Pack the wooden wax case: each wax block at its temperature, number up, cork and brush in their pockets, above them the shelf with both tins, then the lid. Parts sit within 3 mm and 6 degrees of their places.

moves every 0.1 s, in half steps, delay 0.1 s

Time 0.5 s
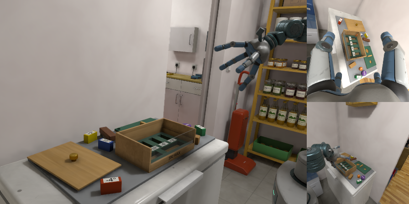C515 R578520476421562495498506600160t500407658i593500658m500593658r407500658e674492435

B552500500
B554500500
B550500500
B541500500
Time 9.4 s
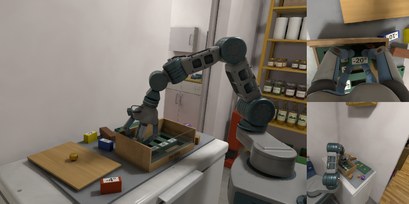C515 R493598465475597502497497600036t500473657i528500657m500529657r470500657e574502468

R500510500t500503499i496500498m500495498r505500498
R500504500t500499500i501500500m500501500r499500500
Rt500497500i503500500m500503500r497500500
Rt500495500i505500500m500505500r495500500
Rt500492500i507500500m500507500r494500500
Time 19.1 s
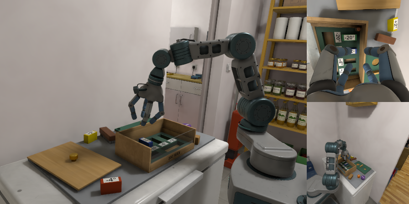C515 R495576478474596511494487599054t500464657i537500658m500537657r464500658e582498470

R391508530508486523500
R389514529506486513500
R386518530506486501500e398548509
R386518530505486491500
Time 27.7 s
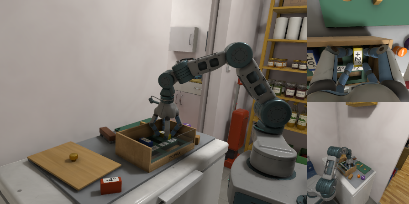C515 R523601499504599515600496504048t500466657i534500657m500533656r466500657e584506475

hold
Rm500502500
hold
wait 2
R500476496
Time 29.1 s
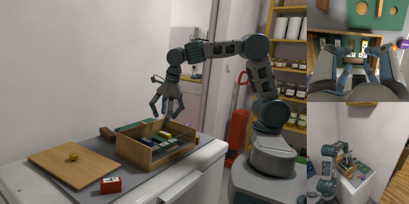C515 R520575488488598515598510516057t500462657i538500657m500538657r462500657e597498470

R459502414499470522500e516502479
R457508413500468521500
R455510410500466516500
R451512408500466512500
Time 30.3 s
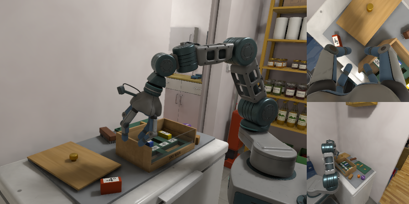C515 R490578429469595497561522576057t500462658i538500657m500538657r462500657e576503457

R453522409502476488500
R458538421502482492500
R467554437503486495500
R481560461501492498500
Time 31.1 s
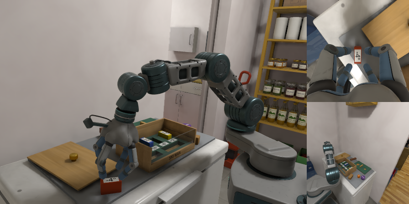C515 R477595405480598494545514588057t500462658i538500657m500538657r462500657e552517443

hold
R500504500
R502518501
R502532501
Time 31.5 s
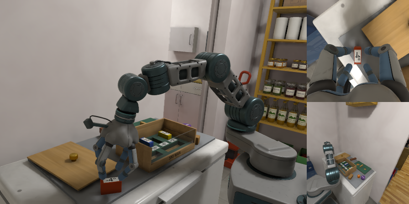C515 R477595405480598494545515588057t500462658i538500657m500538657r462500657e552517443

R502538501
R500532500t500506499i496500500m500495500r505500500
R501522498
R501512498t500506500m500495500
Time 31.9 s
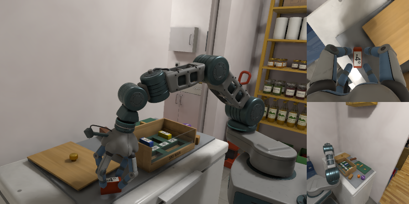C515 R477603405480598494545515588052t500465657i537500657m500536657r464500657e551519442

R500504500t500504500i496500500m500495500r505500500
Rt500504500m500495500r505500500
Rt500505500i496500500m500495500
Ri496500501m500498500r505500500
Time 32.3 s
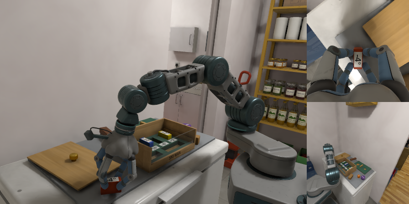C515 R477604405480598494545515588041t500470657i533500657m500531658r469500657e551519442

Rt500499500m500500499r499500500
Rt500504498i495500498m500492497r507500497
R500498500t500509496i488500494m500485494r514500494
R500478500t500513495i483500492m500480492r520500492
R500454500r518500493e507488504
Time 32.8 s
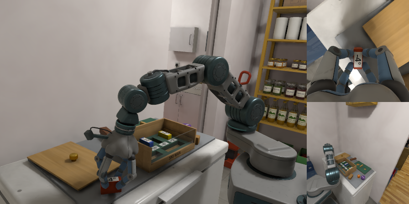C515 R477603405480598494545515588037t500472657i530500657m500529657r471500657e551519442

R502430504499504502500e518484508
R505414507497510505500
R513404526495518509500
R524408546495522513500
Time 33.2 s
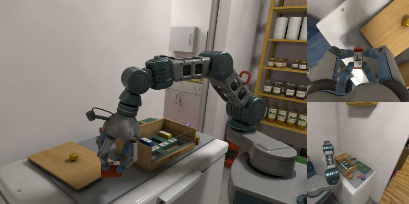C515 R478587406477597493549518585036t500473657i530500657m500528657r472500657e555515444

R535428573494526515500
R545454590492530514500
R548474601493532512500
R550484602494534510500
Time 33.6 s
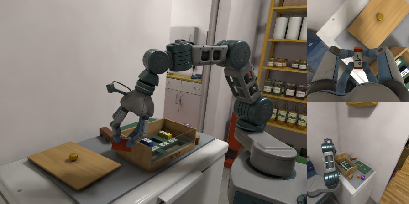C515 R485574422466594494563528573036t500473657i530500657m500528657r472500657e571506453

R550488602494536506500
R549488604495536501500
R547488603497536498500e557488526
R547488603497538494500e545494521
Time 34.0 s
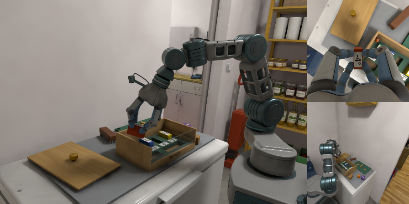C515 R496571444461592500578533553036t500473657i530500657m500528657r472500657e588499461

R547486603498538487500
R546486605497536485500
R544494604499534481500
R544504601500532479500
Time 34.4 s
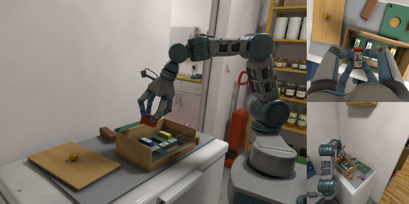C515 R506569467470595507592527529036t500473657i530500657m500528657r472500657e597498466

R535532592499528481500
R524560578498524483500
R512578555498518487500
R501584531499510493500
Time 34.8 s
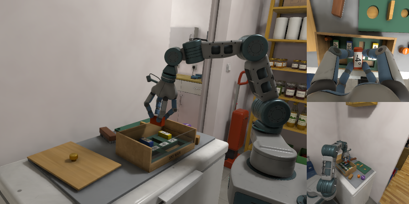C515 R513577485484598511598515510036t500473657i530500657m500528657r472500657e594499470

R498574512e477522503
R498556508e486520501
R498532503
R498512499500500500500
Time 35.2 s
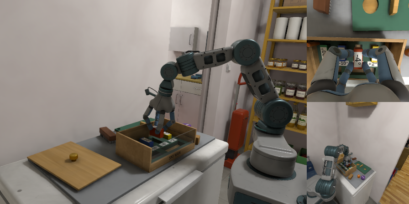C515 R513592488487598511599513507036t500473657i530500657m500528657r472500657e589503472

hold
hold
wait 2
R500504504
R499510506503502499500
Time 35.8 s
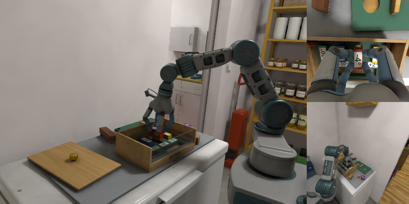C515 R513592488487599511599512507036t500473657i530500657m500528657r472500657e589504472

R499516506
R498518503
R501518503
R499516502
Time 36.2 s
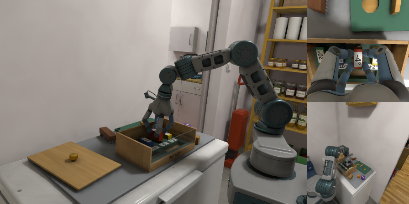C515 R512595489487598512599512507036t500473657i530500657m500528657r472500657e587505472

R500516500
R501518498
R501516498
R500514500t500508497i488500495m500487495r513500495
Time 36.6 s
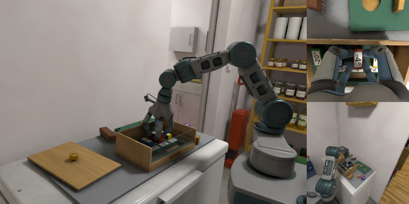C515 R512599489487598512599512507036t500473657i530500656m500528657r472500657e586506472

R500510500t500503499i496500498m500495498r504500498
Rt500499500i501500500m500501500r499500500
Rt500497500i503500500m500503500r497500500
Rt500495500i505500500m500505500r495500500
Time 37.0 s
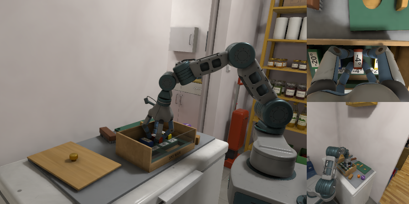C515 R512601489487598512599512507039t500472657i531500657m500530657r470500657e585506472

Ri504500500r496500500
hold
Rt500498500i500500501
Rt500498500m500501500r499500500
Rm500501500
Rt500498500i501500500r499500500
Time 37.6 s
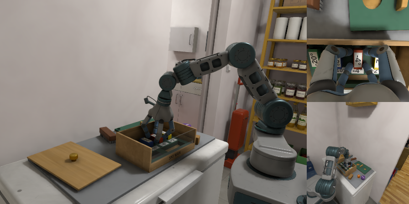C515 R512601489487598512599512507050t500465657i535500658m500535657r465500657e585506472

Ri501500500
hold
R500496500
R502480497
R503460495
R506440490
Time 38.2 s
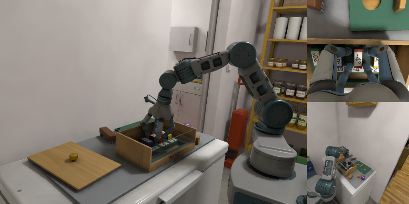C515 R513598489487598512599512507051t500464657i535500658m500535657r465500657e586506472

R506428490
R506424490
R506430490
R504456493
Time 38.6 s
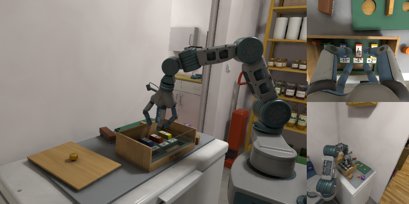C515 R514583486487598512599513507051t500464657i535500658m500535657r465500657e591501471

hold
hold
hold
Ri501500500m500501500r499500500
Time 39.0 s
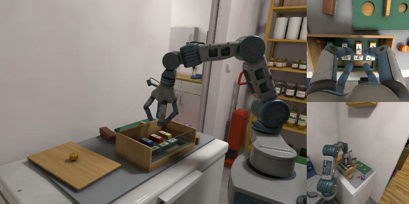C515 R514580486487598512599512507051t500464657i535500658m500535657r465500657e592500471

Rt500492503i512500503m500509503r486500504
Rt500473506i542500504m500527506r463500505
Rt500457503i564500496m500544503r432500493
Rt500457498i567500484m500544498r427500480
Rt500469495i545500482m500535495r447500477
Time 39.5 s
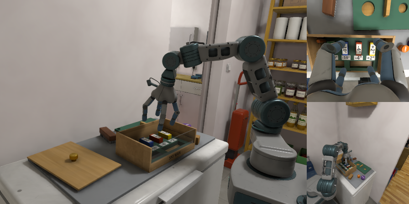C515 R514580486487598512599512507117t500430662i583500661m500567663r417500660e592500471

Rt500483496m500520495
Rt500493498i514500490r489500491
Ri511500492
R500496500500498500500t500505500i508500493m500495500
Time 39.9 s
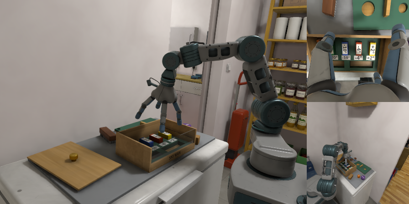C515 R514580486487598512599512507160t500407658i618500643m500593658r378500640e592500471

R502478501502490501500t500512500m500488500
R504460500503482502500t500511500m500488500
R514458503505472503500t500510499m500489499
R521468507505464503500t500511500m500489500
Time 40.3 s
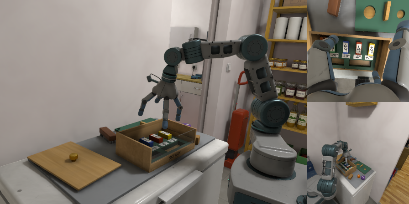C515 R515574486485598513598513516144t500418658i624500638m500582658r376500639e594499470

R527480513505462503500t500511500m500489500
R529488514508462502500t500512500m500488500
R530494512511462501500t500511500m500489500
R528498511511462501500t500511500m500489500
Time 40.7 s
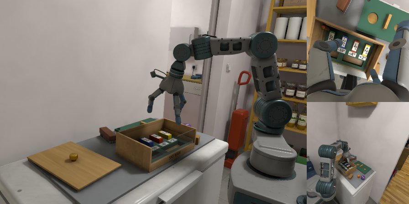C515 R520570489479597513589513544117t500433658i624500638m500568658r376500639e603496470

R525500512510462499500t500511500m500488500
R525502512511462497500t500512500m500488500
R524502511513464498500t500501500m500499500
R525502509513464498500t500505499i499500501m500493499r501500500
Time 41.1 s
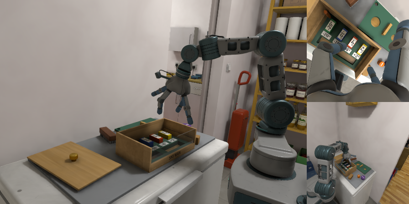C515 R526571491476596514573508568089t500447658i624500638m500555658r376500639e610495470

R524504511511462497500t500503500i500500499m500495500r499500499
R522504510512462495500t500505499i499500500m500493499r501500500
R522504510513464494500t500502500i501500499m500497500r499500499
R523504508513464494500t500505499i499500501m500493499r501500501
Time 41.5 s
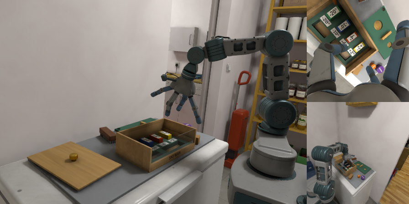C515 R531571493474595516552500586081t500450657i623500638m500550657r377500639e616494469

R522504510511464493500t500500501i501500500m500500501r499500499
R522504510511464493500m500501500e514502492
R520504509509462492500
R523504508509462492500t500499500
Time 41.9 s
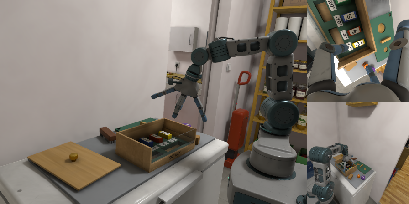C515 R535572495475595517527490596079t500450658i624500638m500549657r376500638e620493468

R521506512509464492500m500501500
R521506512509464489500
R522504510507464488500
R522504510506462490500
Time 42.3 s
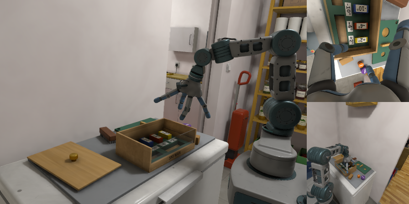C515 R540573497477596517498482598081t500450658i624500638m500550657r376500638e622493468

R521506512506462490500
R522506510504462489500
R521508512502464488500
R521508512500464488500
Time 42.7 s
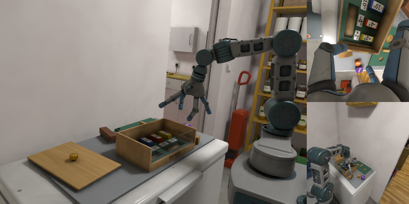C515 R545574500480597514469480593081t500450658i624500638m500550657r376500638e624493468

R523510513497462489500
R522512510497462489500
R522516510496462491500
R521518512494462490500
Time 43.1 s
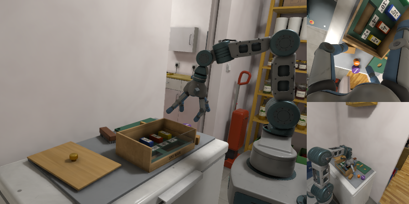C515 R549577502484598508443485581081t500450658i624500638m500550657r376500638e623493469

R523522513492464491500
R521528512491464492500
R521538512490468494500
R519550511491474495500
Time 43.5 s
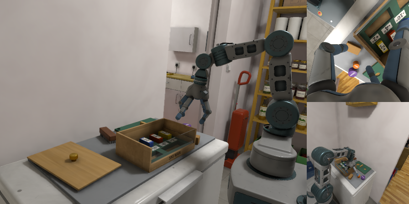C515 R554582504490599498423493563081t500450658i624500638m500550657r376500638e621494472

R512562507497486498500
R505562503
R503538499500500500500
R500514500
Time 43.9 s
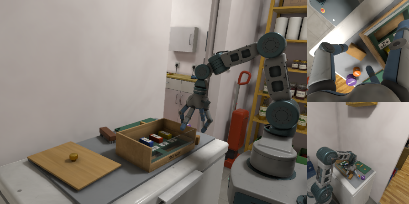C515 R557594505492599494417496556081t500450658i624500638m500550657r376500638e617496476

hold
hold
R500516500
R501534498
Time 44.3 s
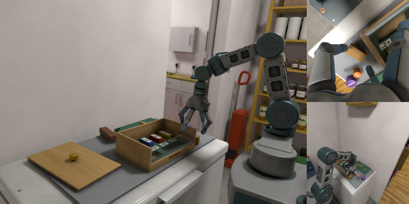C515 R556595505491599494417496556081t500450658i624500638m500550657r376500638e616496476

R500538500
R500532500t500505500m500495500
R500522500
R500512500t500505500
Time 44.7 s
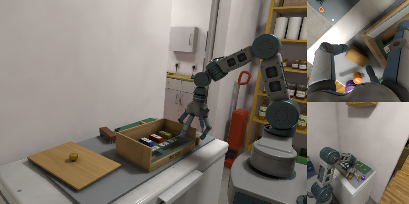C515 R557603505492599494417496556077t500452658i624500638m500548657r376500638e613497478

Rt500506500m500495500
Rt500506500m500495500
Rt500501500m500499500
Rt500504498i499500501m500492498r501500501
Rt500509497i496500504m500484496r503500503
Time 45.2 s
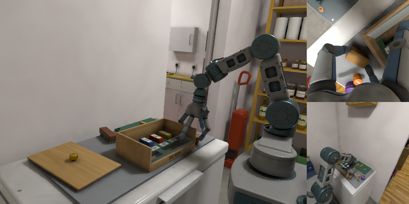C515 R557604505492599494417496556069t500457658i624500638m500545658r376500638e613497479

Rt500513496i493500506m500480494r506500505
R500498500i493500506r507500505
R500480500i493500505m500480494r507500505
R502458501t500512497i493500505r507500505e523496488
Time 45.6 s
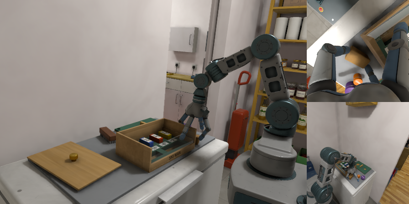C515 R557604505492599494417496556066t500458657i619500643m500543657r381500642e613497479

R503434502i493500505r506500504e530492483
R503418502i493500505r506500504e530488483
R499404502500498500500i493500505r505500504e531486481
R494400494502496501500i493500504r504500503e528490479
